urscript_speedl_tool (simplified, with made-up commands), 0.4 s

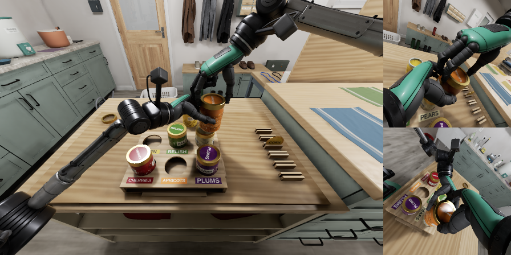R 62 188 333, 3 100 -2, -100 2 -4, 66, tips 15 6 125, 24 87 125, 6 87 125, -10 40 64, -21 39 58. L 58 233 330, 91 41 0, 0 1 -100, 65, tips 15 -10 125, 21 -90 125, 4 -90 125, -13 -88 121, -28 -103 103. Base. Head 0 30. Camera 435, 0 66 75, 100 0 0

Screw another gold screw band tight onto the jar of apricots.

right: speedl(in_tool([0.000, 0.002, -0.002, 0.00, 0.00, 1.82]), a=5)
right: rq_move(118)
right: set_thumb([0.000, 0.003, -0.003])
right: set_index([0.002, -0.004, 0.000])
right: set_middle([0.001, -0.006, -0.001])
right: set_ring([0.000, 0.000, -0.010])
right: set_little([0.001, 0.001, -0.006])
left: speedl(in_tool([0.000, 0.000, 0.000, 0.00, 0.00, 0.00]), a=5)
left: rq_move(120)
left: set_thumb([0.000, 0.000, 0.000])
left: set_index([0.000, 0.000, 0.000])
left: set_middle([0.000, 0.000, 0.000])
left: set_ring([0.000, 0.000, 0.000])
left: set_little([0.000, 0.000, 0.000])
set_base([0.000, 0.000, 0.000])
set_head([0.00, 0.00])
